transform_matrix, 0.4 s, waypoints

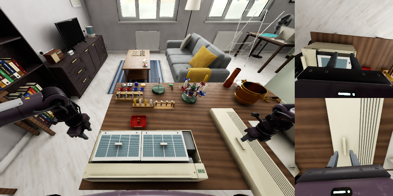R 388 -625 129, 0 0 -100, 2 -100 0, 36. L 390 339 211, 0 0 -100, 100 1 0, 40. Base. Head 0 45. Camera 136 -2 754, 70 0 -71, 0 -100 0
right matrix: 1.000 0.015 -0.001 0.388 0.015 -1.000 0.002 -0.625 -0.001 -0.002 -1.000 0.129; gripper: 0.036
left matrix: -0.006 1.000 0.001 0.390 1.000 0.006 0.000 0.339 0.000 0.001 -1.000 0.211; gripper: 0.040
base: 0.000 0.000 0.000
head: -0.001 0.786

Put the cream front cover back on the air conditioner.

right matrix: 1.000 0.000 -0.003 0.388 0.000 -1.000 0.004 -0.627 -0.003 -0.004 -1.000 0.069
left matrix: -0.005 1.000 0.000 0.390 1.000 0.005 -0.002 0.340 -0.002 0.000 -1.000 0.211
